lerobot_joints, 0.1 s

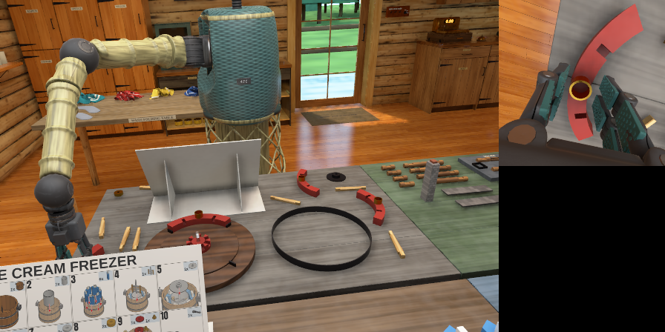R joints 103 41 30 63 -51 -52 2, 867 -553 46, 0 0 -100, -2 100 0, 44. Torso joints 746. Base. Camera 1705 -115 696, -90 7 -43, 10 99 -5
{"j1.pos": 102.6, "j2.pos": 40.8, "j3.pos": 30.2, "j4.pos": 63.3, "j5.pos": -51.2, "j6.pos": -51.9, "j7.pos": 2.2, "grip.pos": 39, "t1.pos": 746.4, "forward.pos": 0.0, "left.pos": 0.0, "turn_left.pos": 0.0}

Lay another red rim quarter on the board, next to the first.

{"j1.pos": 102.0, "j2.pos": 40.6, "j3.pos": 30.3, "j4.pos": 62.8, "j5.pos": -51.0, "j6.pos": -51.7, "j7.pos": 1.9, "grip.pos": 39, "t1.pos": 746.4, "forward.pos": 0.0, "left.pos": 0.0, "turn_left.pos": 0.0}
